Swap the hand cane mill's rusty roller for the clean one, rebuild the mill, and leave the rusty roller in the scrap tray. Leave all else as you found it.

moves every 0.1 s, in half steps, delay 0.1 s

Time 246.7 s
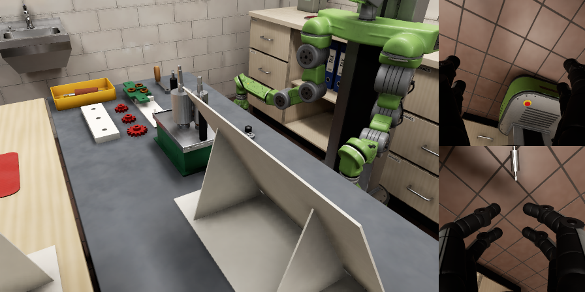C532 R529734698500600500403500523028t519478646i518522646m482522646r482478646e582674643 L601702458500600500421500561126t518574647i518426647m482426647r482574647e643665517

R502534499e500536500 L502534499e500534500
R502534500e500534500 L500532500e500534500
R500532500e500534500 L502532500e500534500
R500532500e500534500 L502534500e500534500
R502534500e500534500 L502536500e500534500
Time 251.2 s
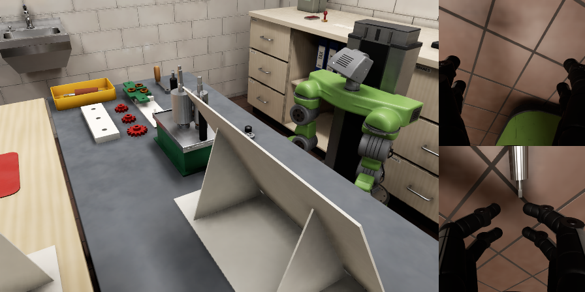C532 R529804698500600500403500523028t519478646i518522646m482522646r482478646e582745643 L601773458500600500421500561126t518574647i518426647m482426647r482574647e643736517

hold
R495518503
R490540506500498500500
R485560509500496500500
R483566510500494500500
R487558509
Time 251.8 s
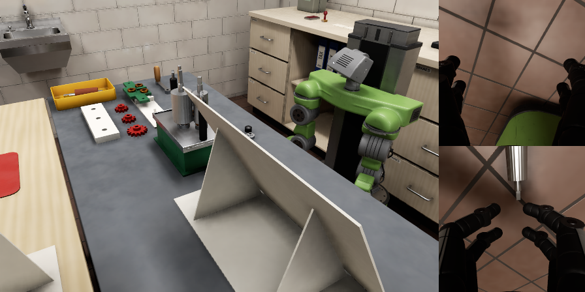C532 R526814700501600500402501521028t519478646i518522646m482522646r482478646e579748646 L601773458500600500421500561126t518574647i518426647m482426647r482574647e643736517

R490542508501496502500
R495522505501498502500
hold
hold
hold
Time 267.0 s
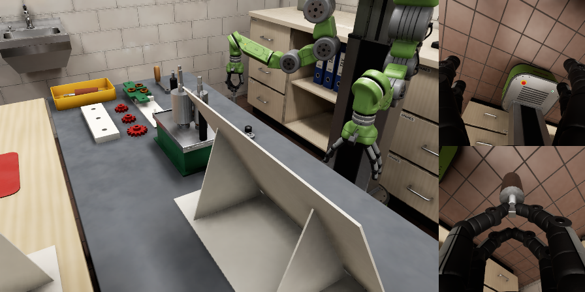C532 R518668670500600500402500518002t519492646i518510647m482504645r482495645e584621633 L601648458500600500421500561126t518574647i518426647m482426647r482574647e643613517

R502462499e500464500 L502466500e500466500
R502462499e500464500 L502466499e500466500
R502460500e498462501 L502464499e500464500
R502460500e498462501 L502462500e500464500
R502460500e498464501 L502462500e500466500
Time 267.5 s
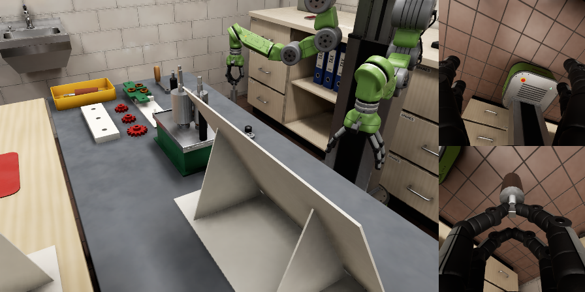C532 R518659670500600500402500518002t519492646i518510647m482504645r482495645e584612633 L601639458500600500421500561126t518574647i518426647m482426647r482574647e643603517

R502462499e498464500 L502466500e500466500
R502462500e498464500 L502466499e500466500
R502464499e498466500 L502468499e500468500
R502464500e498466501 L502466500e500468500
R502462500e498466501 L502466500e500468500
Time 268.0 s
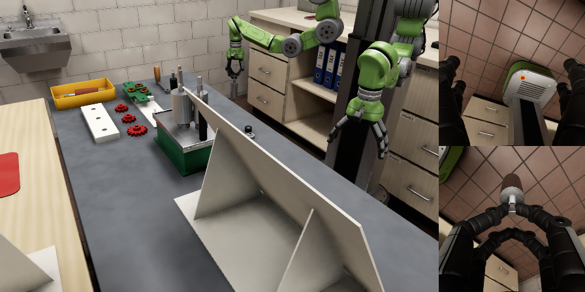C532 R518649670500600500402500518002t519492646i518510647m482504645r482495645e584601633 L601629458500600500421500561126t518574647i518426647m482426647r482574647e643593517

R502462500e498466501 L502466500e500468500
R502462499e498466500 L504468499e500468500
R502464499e500466500 L504468499e500468500
R502464500e498466500 L502468500e500468500
R502464500e498466501 L502466500e498468500
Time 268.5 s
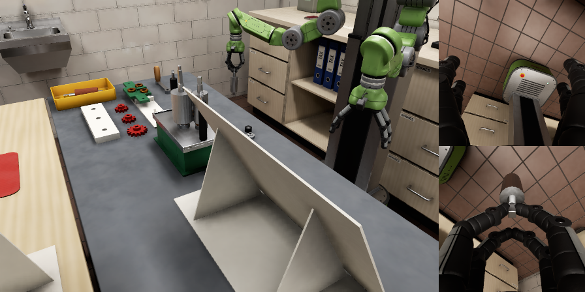C532 R518641670500600500402500518002t519492646i518510647m482504645r482495645e584594633 L601621458500600500421500561126t518574647i518426647m482426647r482574647e643586517

R502462500e498466501 L502466500e498468500
R502464499e500468500 L502468499e500468500
R502464499e500468500 L502468499e500468500
R502464499e498468501 L504468501e500468500
R502464500e498468501 L502468500e500470500
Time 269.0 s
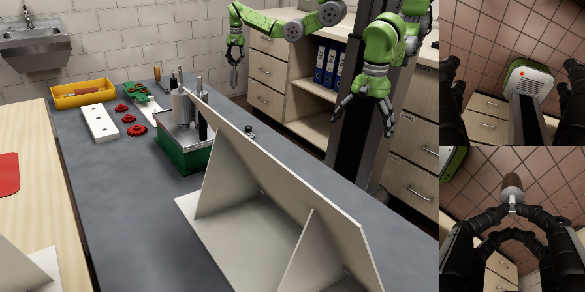C532 R518632670500600500402500518002t519492646i518510647m482504645r482495645e584584633 L601612458500600500421500561126t518574647i518426647m482426647r482574647e643575517

R502464500e498468501 L502468500e499470498
R502464500e498468501 L502468499e499470498
R502466500e500468500 L502468499e500470500
R502466499e500468500 L504470499e500470500
R504466499e500468500 L504470501e500470500
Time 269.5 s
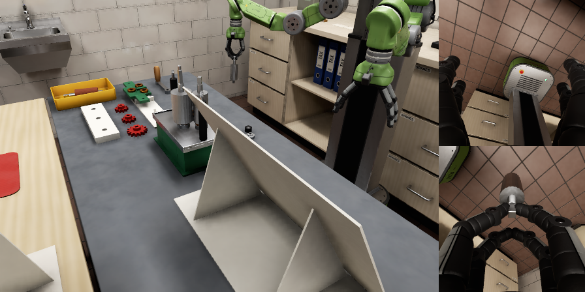C532 R518625670500600500402500518002t519492646i518510647m482504645r482495645e584578633 L601605458500600500421500561126t518574647i518426647m482426647r482574647e643569517

R502464500e498468501 L502468500e500468500
R502464500e498468501 L502468500e500468500
R502464500e498468500 L502468500e500470500
R502466499e500468500 L504470499e500472500
R502466499e500468500 L502468499e499470498
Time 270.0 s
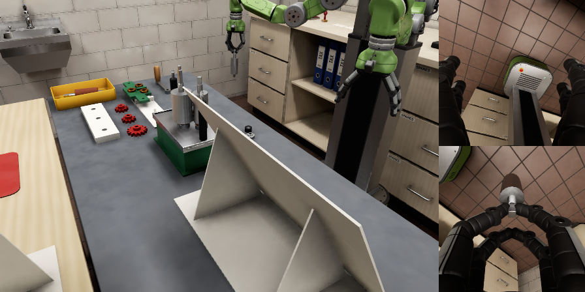C532 R518617670500600500402500518002t519492646i518510647m482504645r482495645e584569633 L601596458500600500421500561126t518574647i518426647m482426647r482574647e643561517

R502466499e500468500 L502468499e498470500
R504464501e498468501 L502470500e500470500
R504466501e498470501 L504470501e501470502
R502468500e498470501 L504470501e500470500
R502466499e498470500 L504470499e500470500
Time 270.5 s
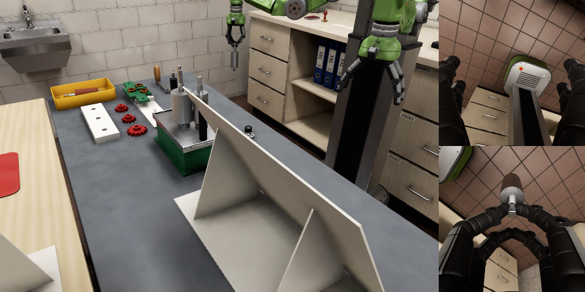C532 R518609670500600500402500518002t519492646i518510647m482504645r482495645e584561633 L601588458500600500421500561126t518574647i518426647m482426647r482574647e643553517

R502466499e498468500 L502472499e499472498
R502466499e498468500 L502470499e499472498
R502466500e498470501 L502470500e500470500
R502466500e498470501 L504470501e500470502
R504468501e500468500 L504470501e500472500
